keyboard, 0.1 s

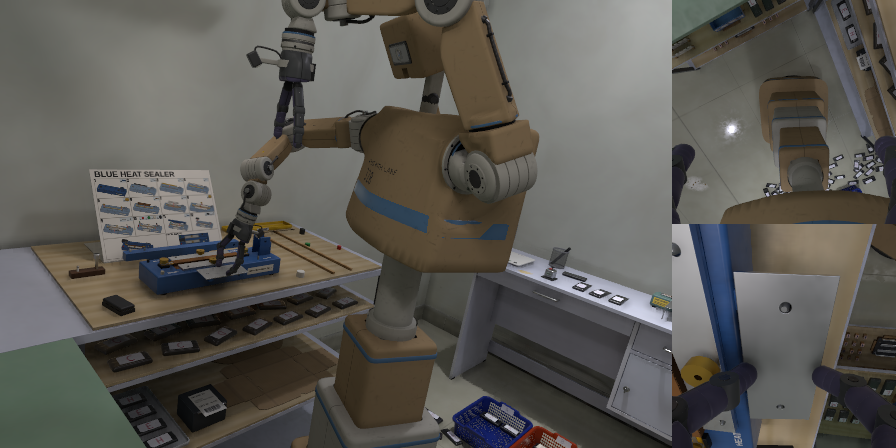R -253 514 1284, -28 95 -15, 69 9 -72, 39, tips 0 -28 145, 0 28 146. L -81 76 883, 0 100 0, -35 0 94, 126, tips 0 75 146, 0 -74 147. Base. Camera 600, 4 25 97, 99 -15 0

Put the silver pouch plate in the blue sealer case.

R> x15 thumb 0 -11 4 index 0 15 6
